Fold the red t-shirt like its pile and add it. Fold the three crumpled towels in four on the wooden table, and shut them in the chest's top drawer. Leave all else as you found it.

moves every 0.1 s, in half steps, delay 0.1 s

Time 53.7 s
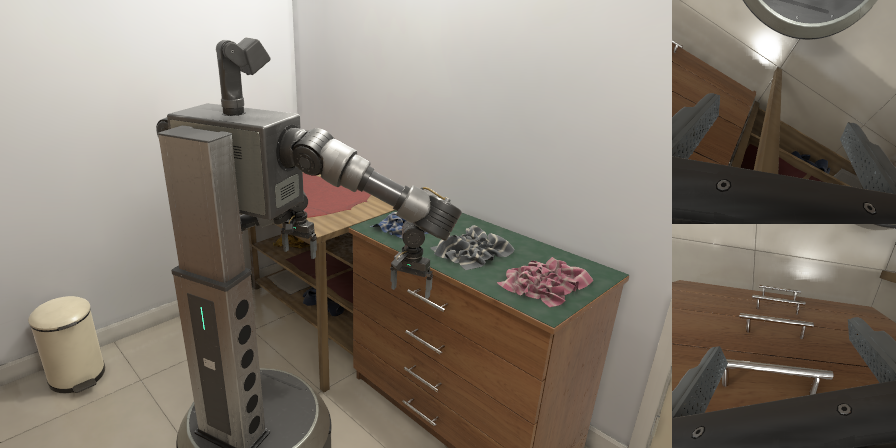C525 R558740627500600500414500550110e565647572 L462731682500600500414500550110e389701671

hold
E509498
E533494
E567489
E601483
E627479
E638477
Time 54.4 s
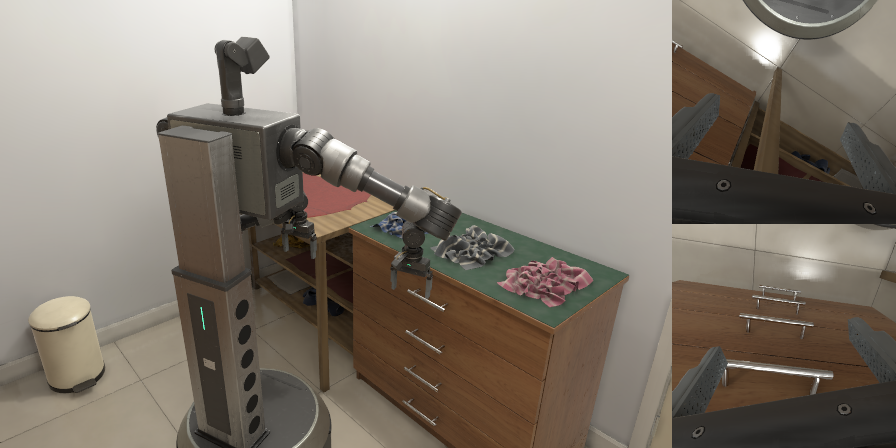C525 R558740627500600500414500550110e565647572 L462731682500600500414500550110e389701671

E635478
E615481
E582486
hold
hold
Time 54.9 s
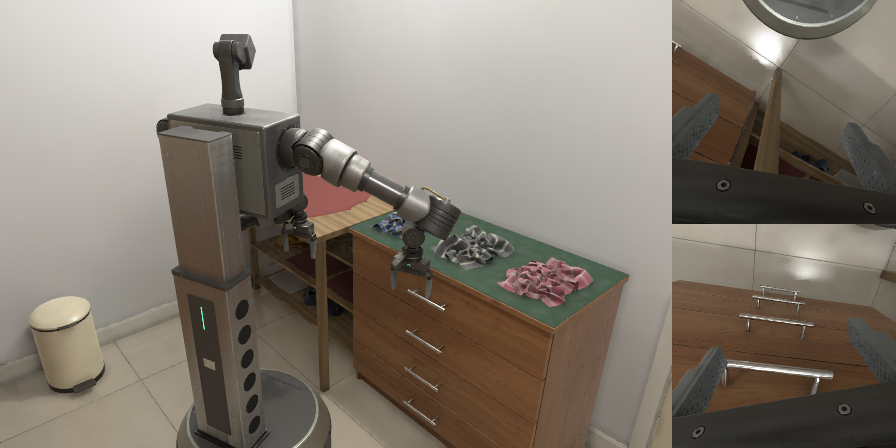C525 R558740627500600500414500550110e565647572 L462731682500600500414500550110e389701671

hold
hold
hold
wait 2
R500498500 L500498500
R500488500e500488500 L500488500e500488500
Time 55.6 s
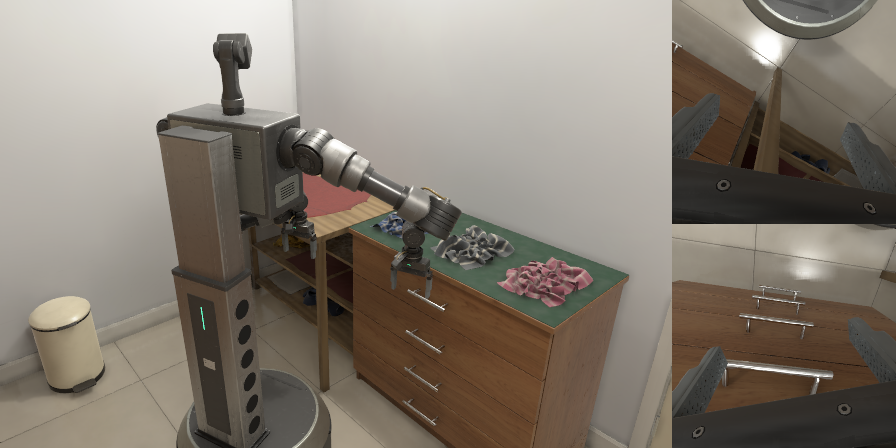C525 R558740627500600500414500550110e565647572 L462731682500600500414500550110e389701671

R500474500e500474500 L500474500e500474500
R500460500e500460500 L500460500e500460500
R498450500e500454500 L498452500e502456500
R500444500e502450500 L500444500e502454502
R500450500e502452500 L500450500e502456502
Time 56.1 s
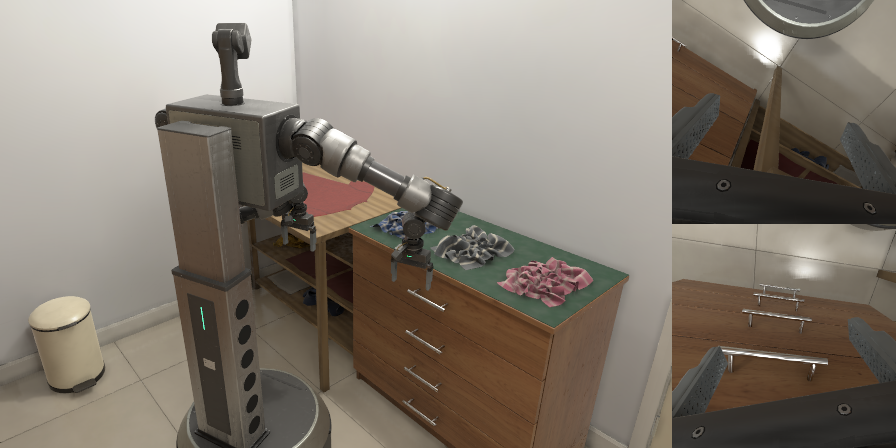C525 R558731627500600500414500550110e565640572 L462722682500600500414500550110e390694671

R500456500e500456500 L500454500e500456500
R498456500e500456500 L500456500e500456500
R500454500e500456500 L500454500e500456500
R500456500e500456500 L500456500e500456500
R500456500e500456500 L498456500e500456500
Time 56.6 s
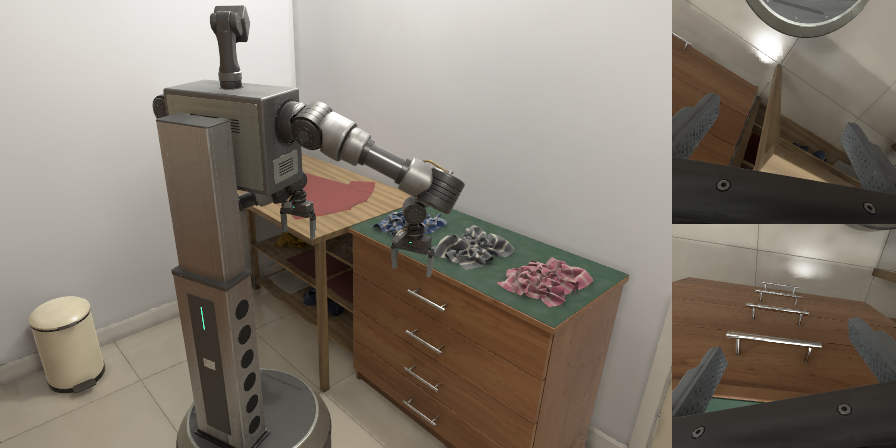C525 R558719628500600500414500550110e566628572 L462710682500600500414500550110e390683671

R500456500e500456500 L500458500e500456500
R500456500e500456500 L500458500e500456500
R498458500e500458500 L500458500e500456500
R498462500e498460500 L498462500e498456498
R500472500e496466500 L498472500e496460498
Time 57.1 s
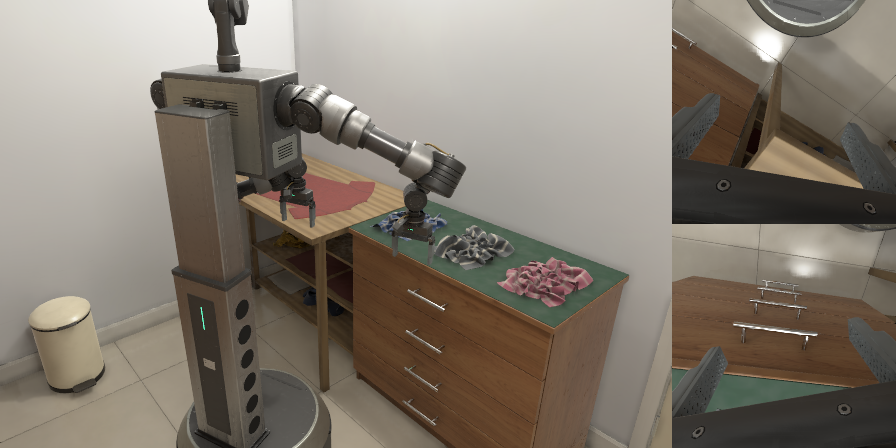C525 R558708628500600500414500550110e566617572 L462698682500600500414500550110e390671671

R500486500
L500496500
hold
hold
hold
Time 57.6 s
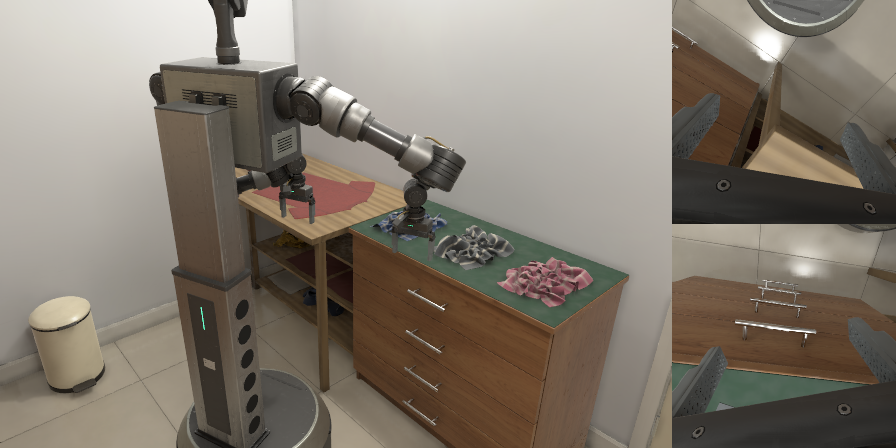C525 R558706627500600500414500550110e565613572 L462696682500600500414500550110e389666671

hold
B500500504
B500500512
B500500524
B500500534
L498500502 B500500544
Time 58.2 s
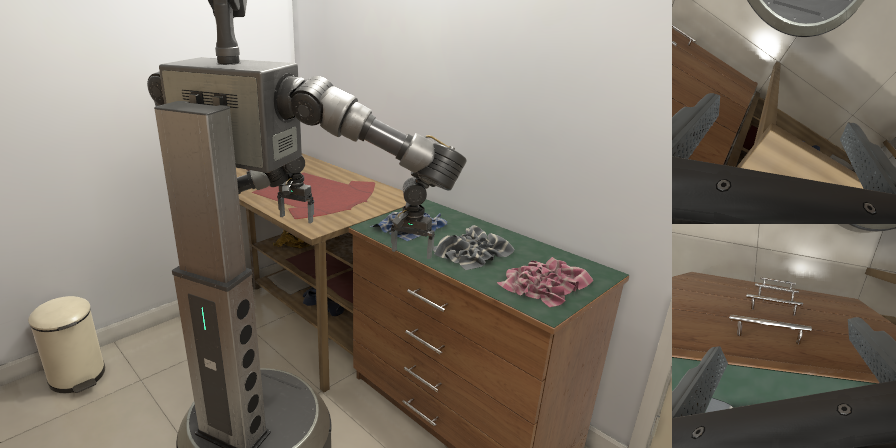C525 R558706632500600500412500548110e567613577 L460696683500600500412500548110e388666670

R498498502 B500500553
L498500502 B500500561
R500500502 B500500569
R500500502 B500500574
L498500500 B500500578
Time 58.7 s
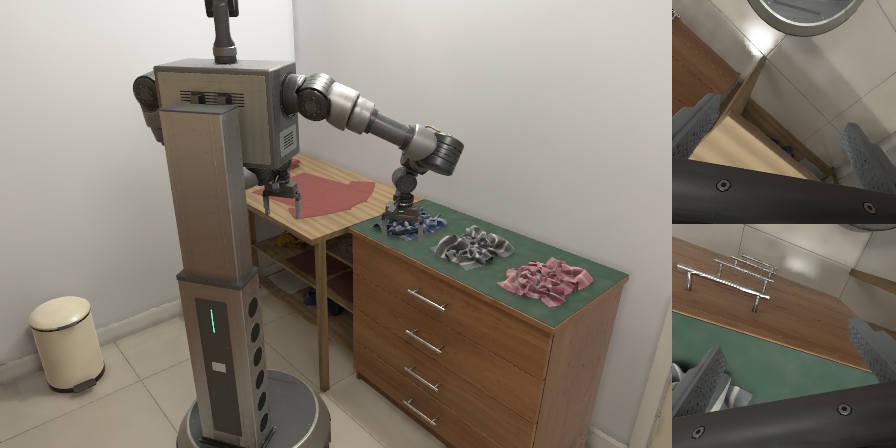C525 R552706659500600500404500529110e571613607 L446696690500600500404500529110e378666663

R498498502 B500500581
B500500583
B500500584
B500500582
B500500580
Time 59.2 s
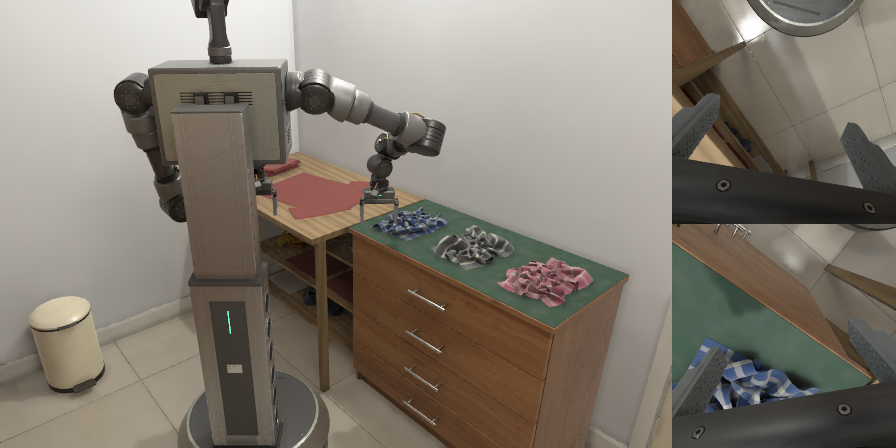C525 R533705697500600500400500500110e567613652 L423696695500600500400500500110e366666649

B500500576
B500500571
B500500565
B500500557
R501500498 B500500548
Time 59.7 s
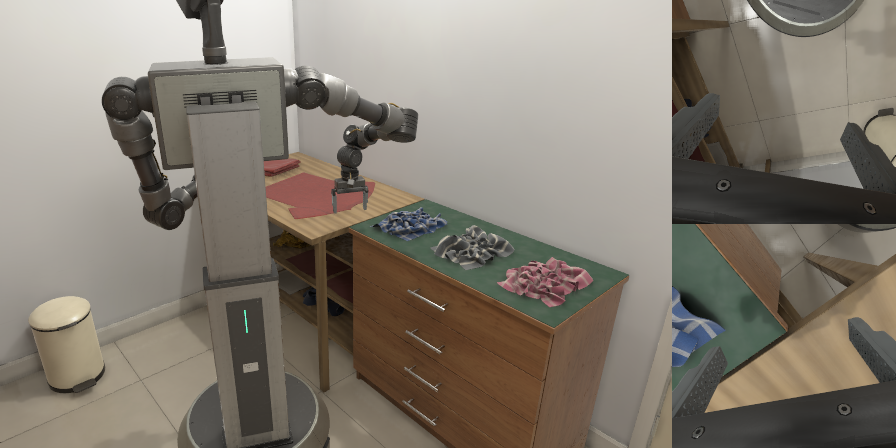C525 R508705725500600500404500474110e552613691 L402696694500600500404500474110e359666634

B500500539
B500500529
R501500499 B500500518
R503500497 L503500500
B505500501
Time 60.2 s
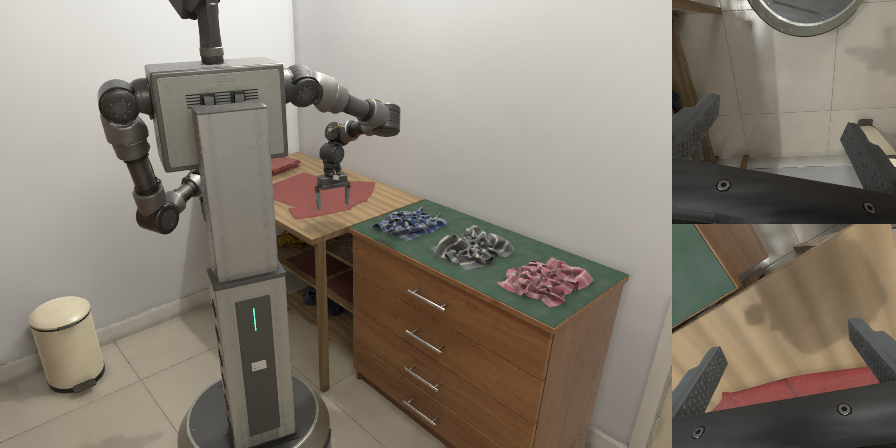C525 R493706735500600500408500461110e542613708 L392696691500600500408500461110e357666626

B513500499
B523500498
L495502507 B533500498
B542500498
B550500498
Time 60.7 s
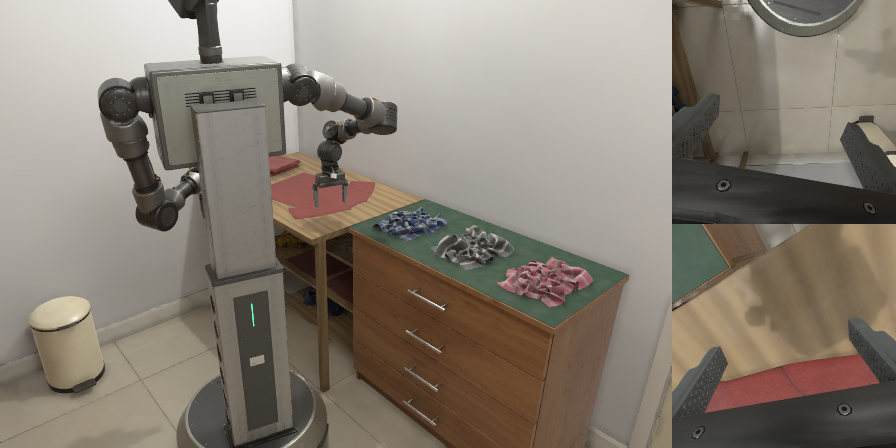C525 R490705742500600500408500461110e539613715 L389696698500600500408500461110e354666634

B556500498
B561500498
B566500498
B570500498
B571500498
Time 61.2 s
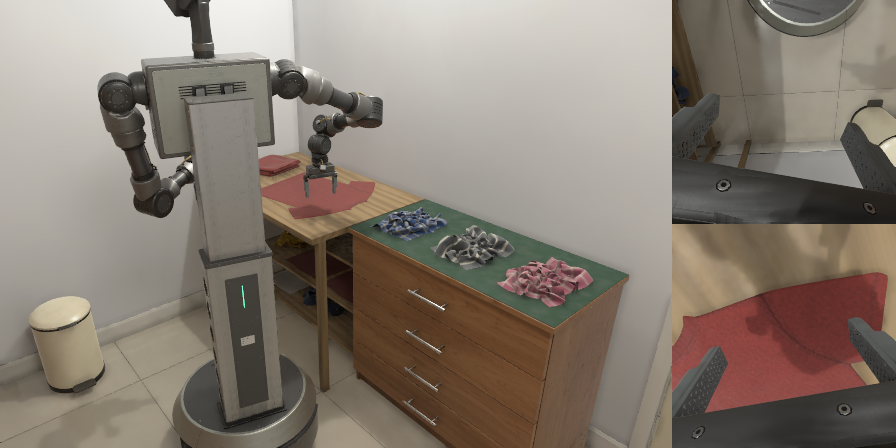C525 R479705770500600500408500462110e528613742 L378696726500600500408500462110e343666662

B572500497
B572500497
B568500497
B565500498
B561500498
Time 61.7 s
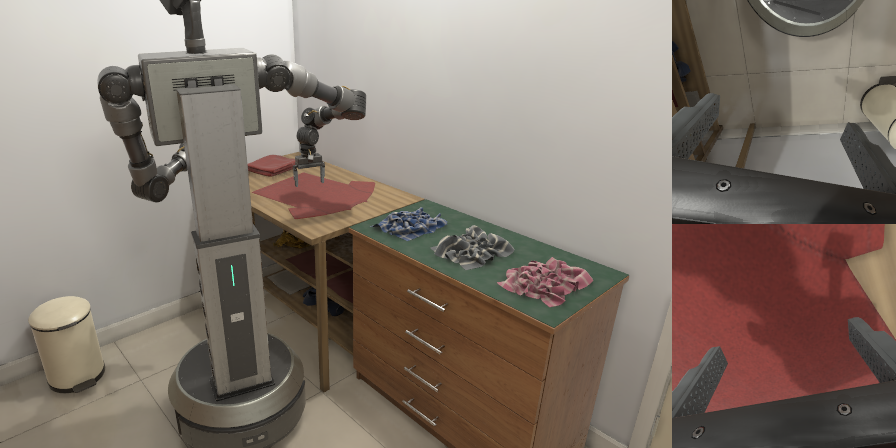C525 R466706804500600500407500462110e514613775 L364696761500600500407500463110e329666697

B555500498
B547500498
B539500499
B529500499
B520500499
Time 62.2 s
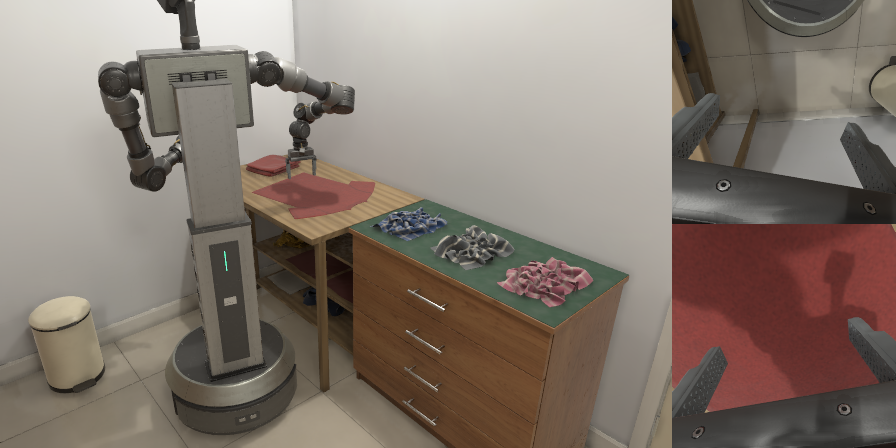C525 R457706829500600500407500463110e505613800 L355696787500600500407500463110e319666722

B511500500
B503500498
B499500492
B499500482
B500500472
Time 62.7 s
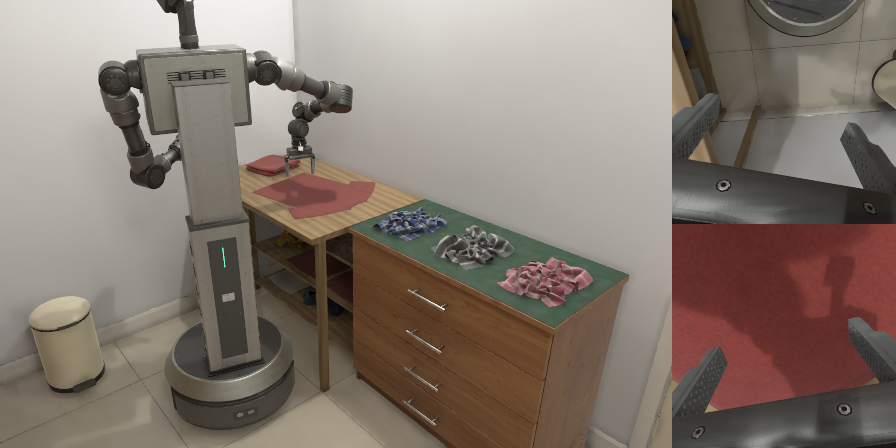C525 R456706833500600500407500464110e504613803 L354696792500600500407500464110e317666728

R503500500 L501500501 B500500462
B500500454
B500500446
B500500439
B500500432
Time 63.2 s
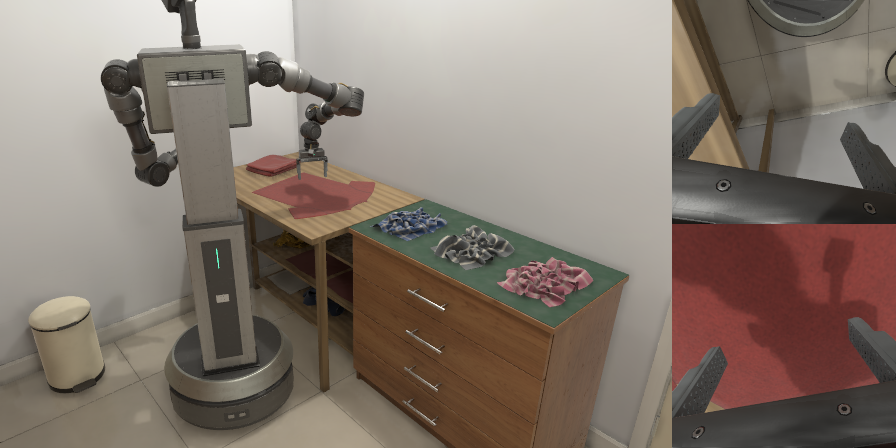C525 R472706820500600500403500478110e515612784 L365696794500600500403500478110e319666736

R501500498 B500500427
B500500422
B500500419
L501500498 B500500416
B500500414
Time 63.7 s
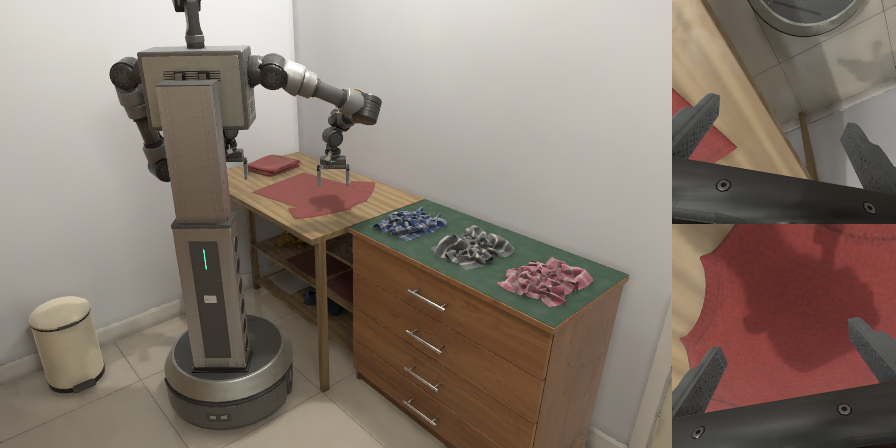C525 R496706791500600500400500504110e528612745 L386696795500600500400500504110e327666751

B500500416
B500500416
B501500418
B501500421
B500500425
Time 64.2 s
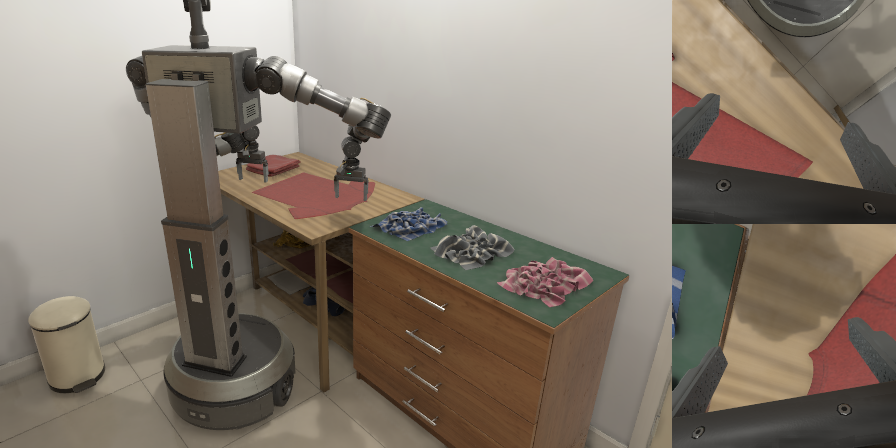C525 R513706751500600500406500534110e530612698 L409696788500600500406500534110e340666765

B499500431
R498498500 B500500437
B500500444
B500500452
B500500460
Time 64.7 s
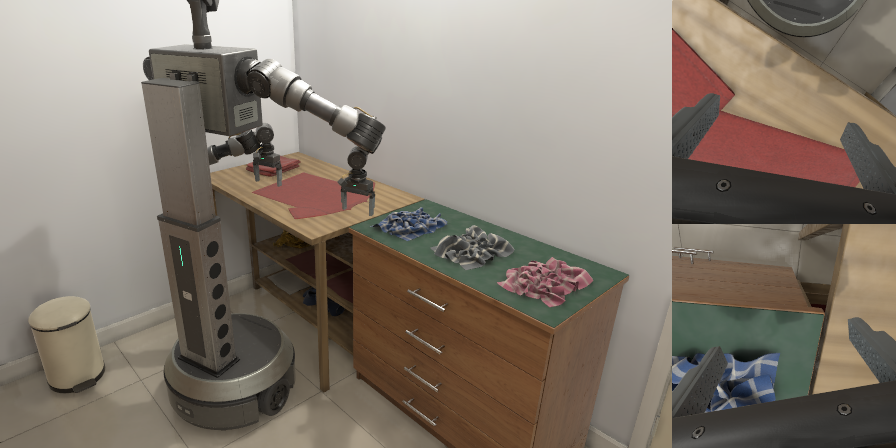C525 R518705717500600500417500556110e521612661 L426696778500600500417500556110e353666772

R500500502 L498500502 B500500468
B500500478
R499500502 B500500488
R499500504 L499500502
L499500502
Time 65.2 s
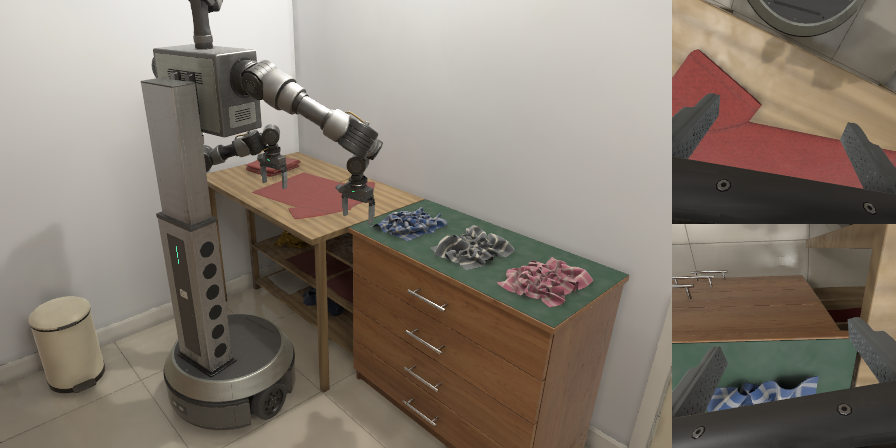C525 R517706703500600500423500564110e515612647 L432696773500600500424500564110e358666775

hold
hold
hold
E494500
E476500
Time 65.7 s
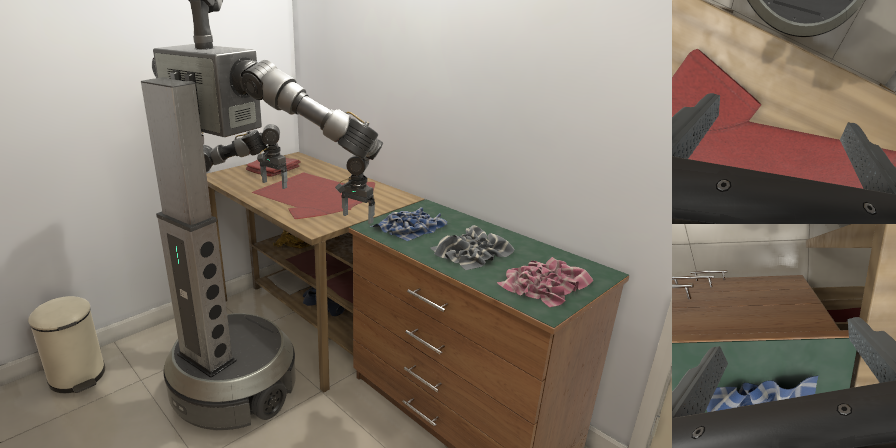C525 R517706703500600500423500564110e515613647 L432696773500600500423500564110e358666775

E457500
E451500
E463500
hold
hold
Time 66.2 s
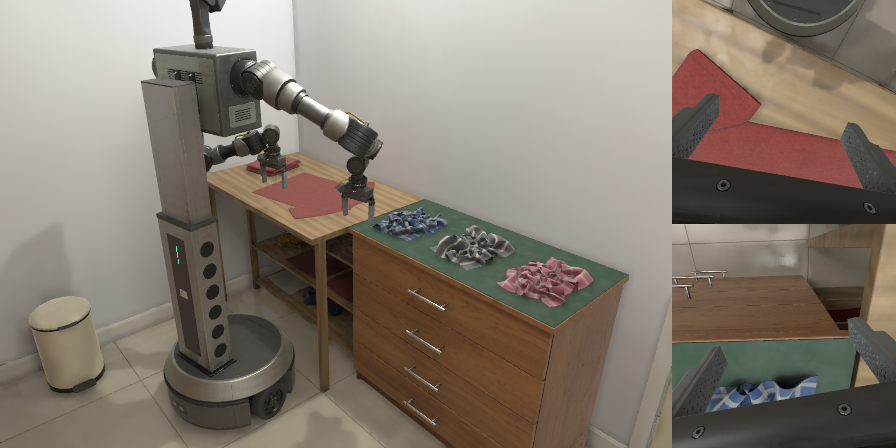C525 R517706703500600500423500564110e515613647 L432696773500600500423500564110e358666775

hold
hold
hold
hold
R480494519504492498495 L492498520505498497500
R457488539508484498485 L480496541510496493500
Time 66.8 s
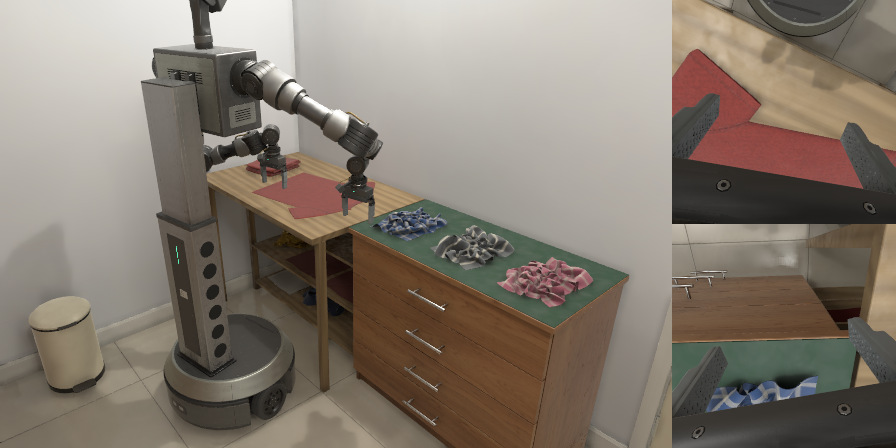C525 R517706703500600500423500564110e515613647 L432696773500600500423500564110e358666775

R434484561513478496500 L469494564514494491500
R419480572515472495491 L463492576514492489500
R411478578517470494500 L462492583518492487500
R416478578517470494491e503532547 L463492580519492489500
R414480579518470496500e509524560 L463492580519492489500
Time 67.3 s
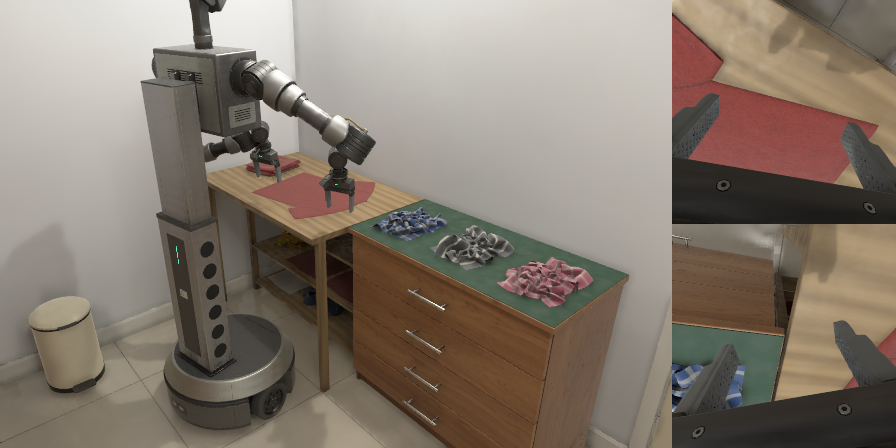C525 R498701720503599513411497545080e513619652 L424694791509599514420499559110e347667786

R413480578516468497490e514518571 L463492580519492489500
R411478578516468497500e513518582 L461492581518492487500
R413478578517470494491e511520592 L461492581518492487500
R411478578517470494500e511518601 L460492582518492487500
R411478578518470496491e505510611 L461490581519492489500
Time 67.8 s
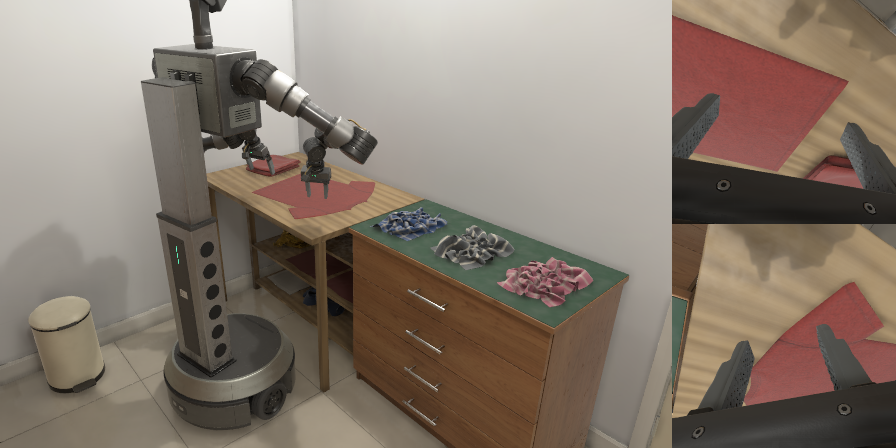C525 R476696740502596529402496518058e516625672 L414692812518593531415499553110e331663801

R413476578516470497500e500508620 L461490581519492489500
R415478572515470495496e490508618 L463490576519492489500
R431482560513476496500e488502599 L468492562515494490500
R451488541510482497500e491492569 L477494544510496493500
R476494520e496494538 L490498520
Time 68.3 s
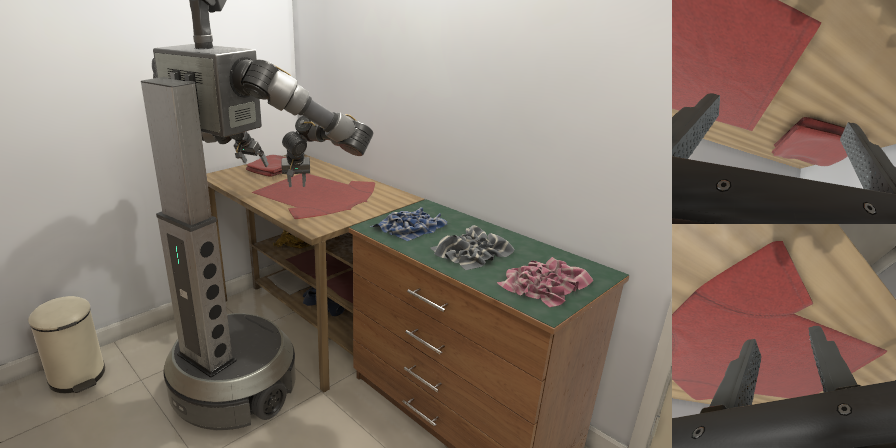C525 R456690758497591541400500494045e515627701 L405690830524586546412500547110e316653817

R494496505 L498498505502498499500
hold
hold
R498502501
R498510501e500510500 L498508501e499510498
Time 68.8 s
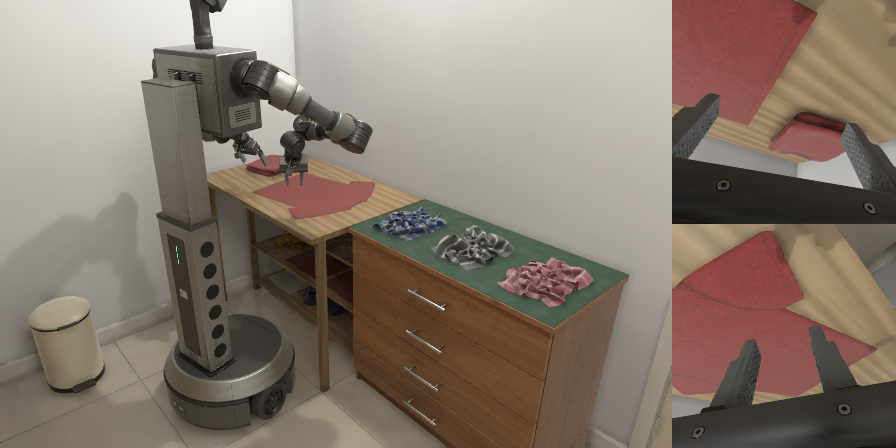C525 R454690760496591542400500491045e515626706 L404690832524585547412500547110e314652820

R500524500e500524500 L500524500e499524498
R501540497e501540497 L502540499e499538498
R502552499e498552487 L502552499e499542503
R502554499e498554486 L500554500e500542504
R500548500e498548492 L500548500e499542503
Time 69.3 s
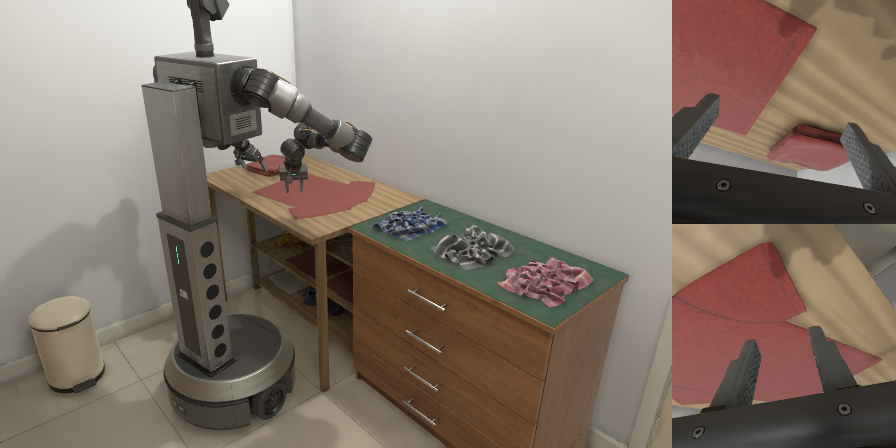C525 R454699760496591542400500491045e515634704 L404699832524585547411500547110e314658820

R498544501e499544498 L500544500e500544500
R500542500e500544500 L499542498e499544498
R500542500e500544500 L499542498e497544499
R500538500e503538510 L500536500e498546496
R500524500e505524520 L500522500e499540494
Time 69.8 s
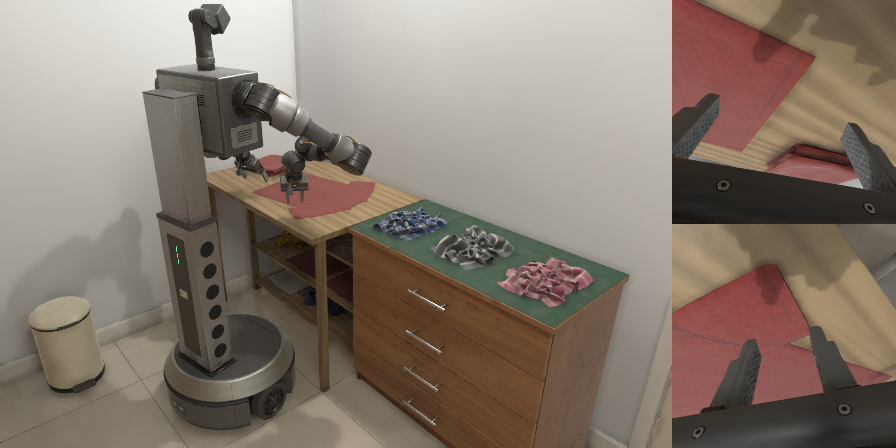C525 R454711760496591542400500491045e514646703 L404710832525585547412500547110e314669820

L500508500e500522496
Le500504500
hold
R499500498
hold
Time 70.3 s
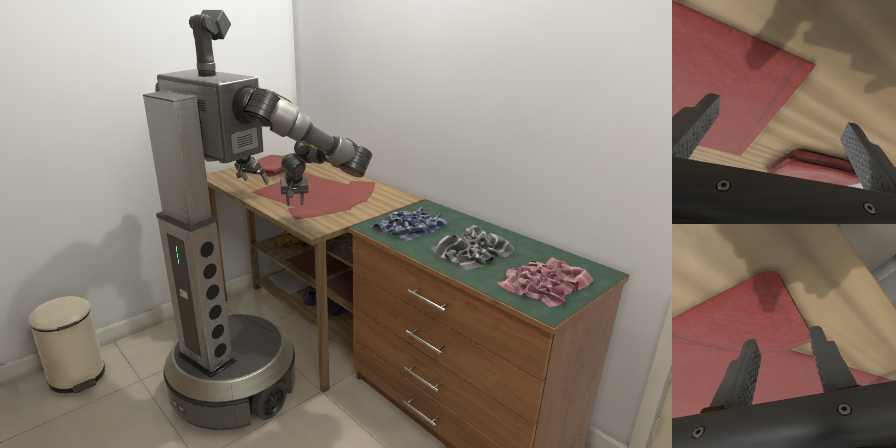C525 R454712760496591542400500491045e515649705 L404712832525585547412500547110e314674819

R500504500500498500500 L502504499498502501486
R504510498500494500500 L503512496496508502500
R506518495500490500497 L504520489493512503462
R510524493500488500500 L505524487494516505500
R511526495500486500500 L506526486492518506460
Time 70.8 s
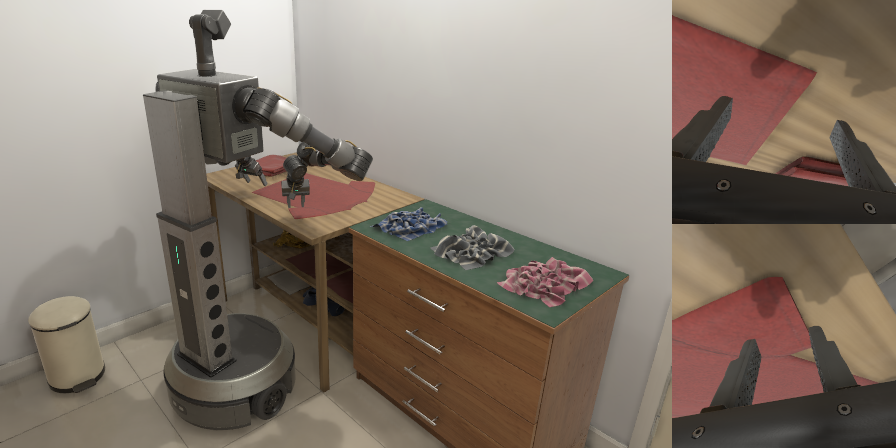C525 R455715759494591542401500486042e515650700 L405715831526587542415500552082e314678813

R512528497500486500497 L506528490492520506500
R510524497502488499496 L505526491491518504478
R507518497502490499500 L502520495495512503500
R505510497 L500512496497508504500
R502504499
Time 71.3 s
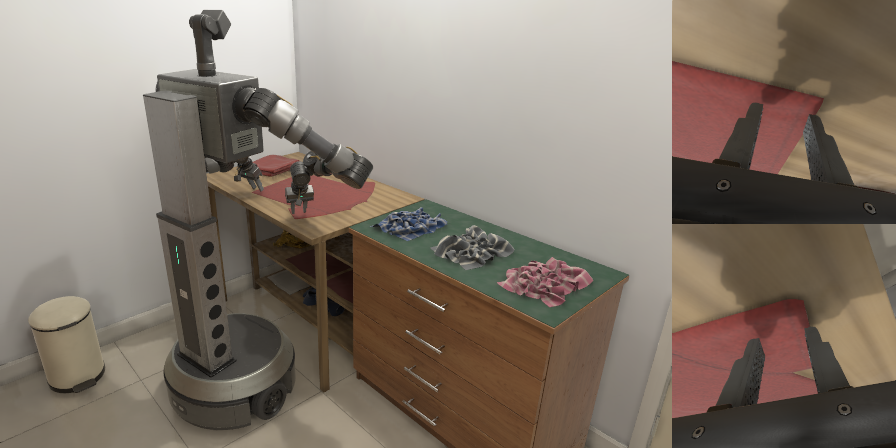C525 R457721758490591541403501476038e514653689 L406721828527591533423501563038e318687787

hold
hold
hold
hold
hold
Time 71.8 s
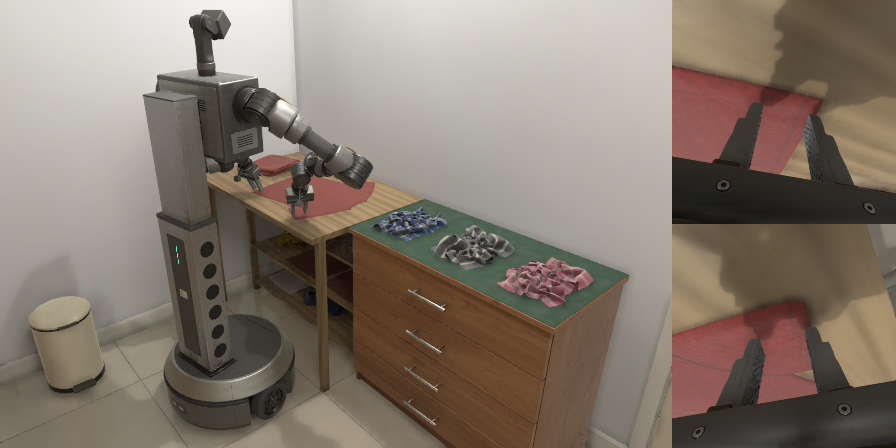C525 R457721758490591541403501476038e514653687 L406721828527591532424500564038e319688786

R500502500 L500502500
R500504500 L500506500
R500506500 L500506500
R500506500 L500506500
R500506500 L500506500
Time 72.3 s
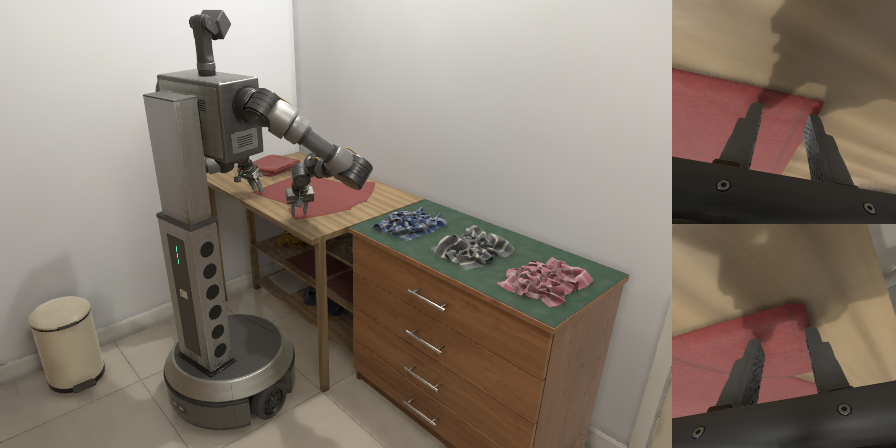C525 R457722758490591541403500476038e514653687 L406722828527591532424500564038e319688786

R500506500 L500506500
R500506500 L500506500
R500504500 L500506500
R500504500 L500504500
R500506500 L500504500
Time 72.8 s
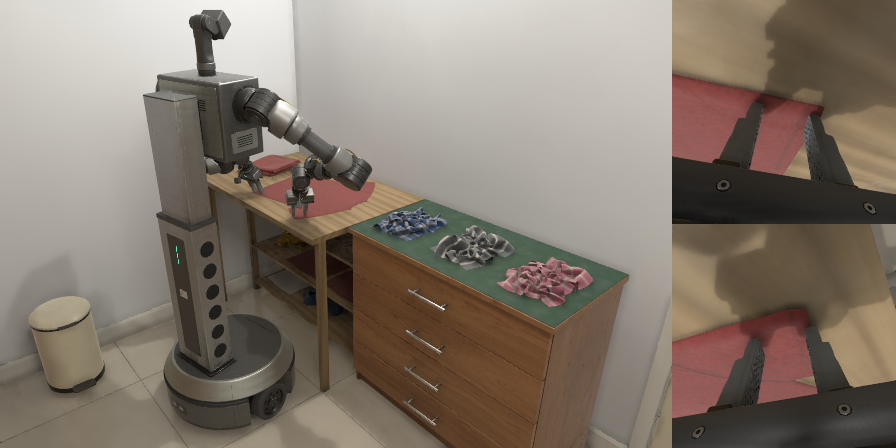C525 R457723758490591541403500476038e513654686 L406724828527591532424500564038e318688786

R500506500 L500506500
R500506500 L500506500
R500506500 L499506498
R500506500 L500506500
L500506500
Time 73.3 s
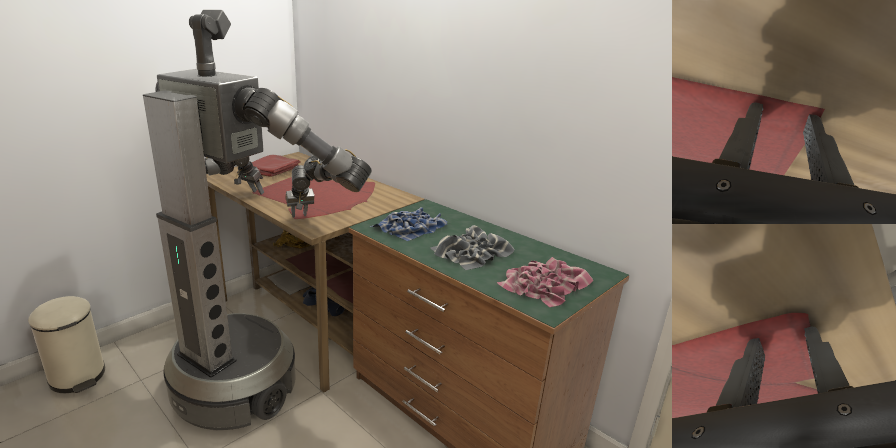C525 R457724758490590541403500476038e513655685 L406725828527591533423500564038e318687787

hold
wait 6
R500506500498498501495 L500506500498500501494
L501506497
R503506501499500498490 L503506496500500500490
R505504502499500498500 L503506496
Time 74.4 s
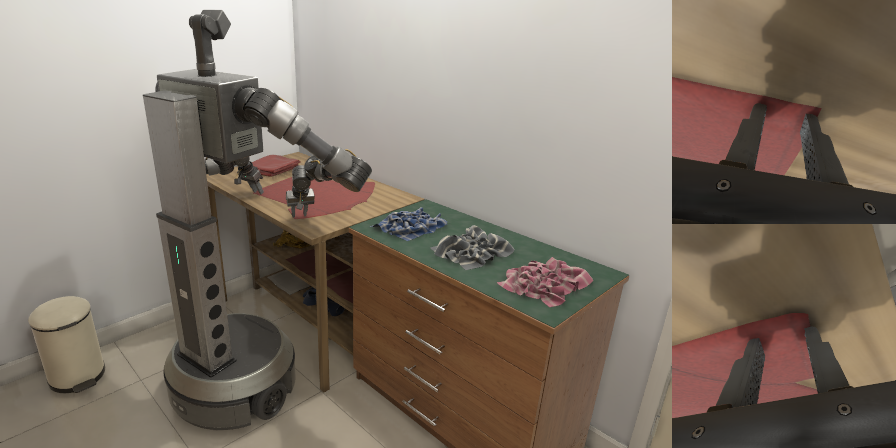C525 R457724758489591541403500475034e513654685 L406725828527591532423500564033e318688786

R507504501500500500494 L505506496498500501494
R510506502 L506506495498500501500
R507506501500500500494 L506506495498500501495
R508506503 L505506496
R508506503497500499494 L505506496500500500494
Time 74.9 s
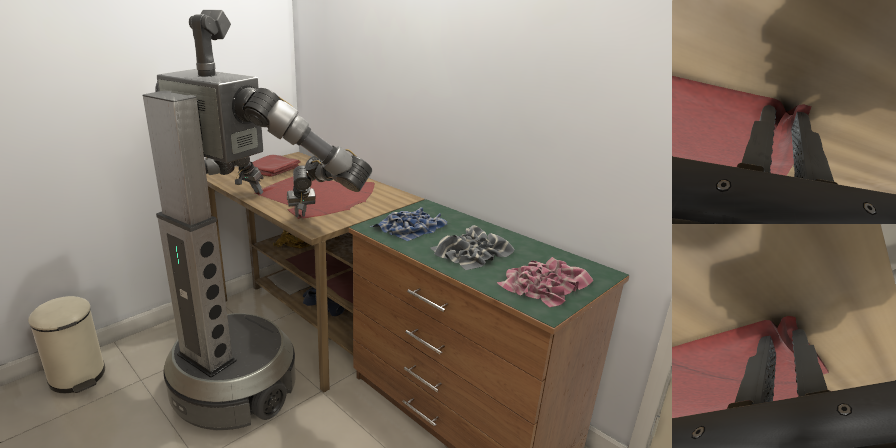C525 R458724758489590542403500475017e513654684 L407725827527591533423500564017e318687789

R510504502 L506506495
R508506503499500498497 L505506497498500501497
R508506503 L507506497498500501500
R509504500500500500495 L506506495500500500495
R510506502 L505506496
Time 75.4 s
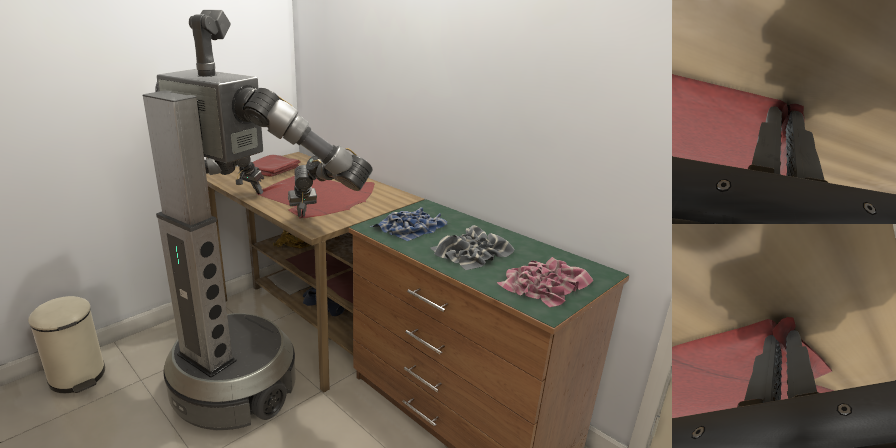C525 R460724759489591541403500475007e514653685 L408725826527591532423500564007e318687791

R508506503 L505506497
hold
hold
L503504496
hold
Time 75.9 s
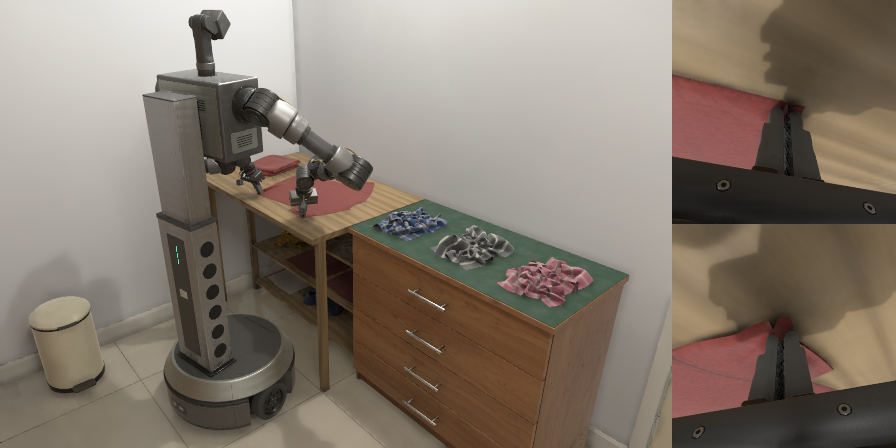C525 R461724759489590541403499475004e514653684 L409725826527590533423500564003e318686794

L502506499
hold
hold
R506492504497500499500 L503500501496500502500
R510478506 L504492503
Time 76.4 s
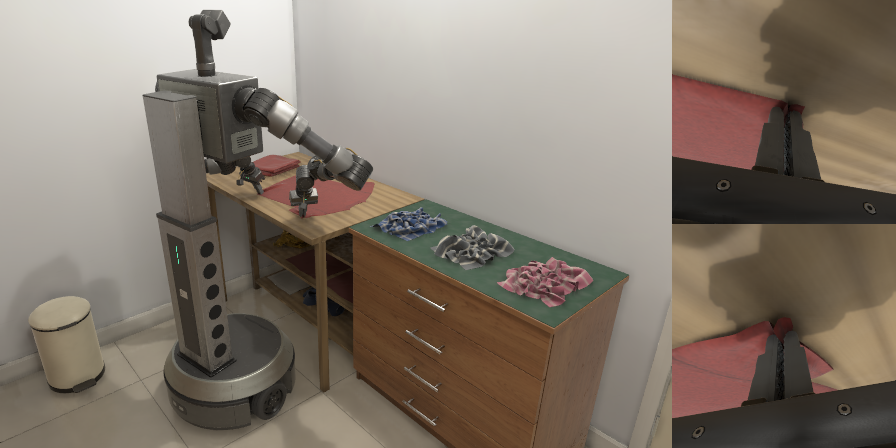C525 R461724759489590541403499475004e514653684 L409725826527590533423500564003e318686794

R511464513496500502500 L507484505495500504500
R511456513495500503500 L507476510497502504500
R513452518495502503500 L509474509495502504500
R516454519495502503500 L507476510495500504500
R518456523495500503500 L511476513
